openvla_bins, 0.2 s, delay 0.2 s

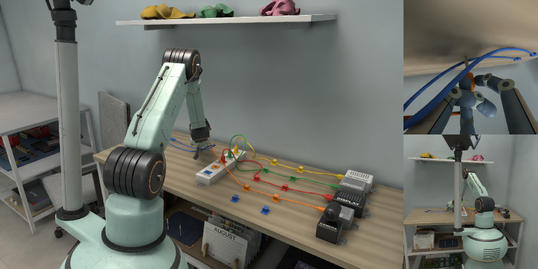R -3 42 1422, 3 23 97, -73 -66 17, 20, tips 0 28 102, 7 10 144, 4 -12 129. Base. Camera 622, -3 -93 -37

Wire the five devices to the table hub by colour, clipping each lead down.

126 129 128 129 106 88 9 128 128 128 128 128 128 128 128 128 128 128 128
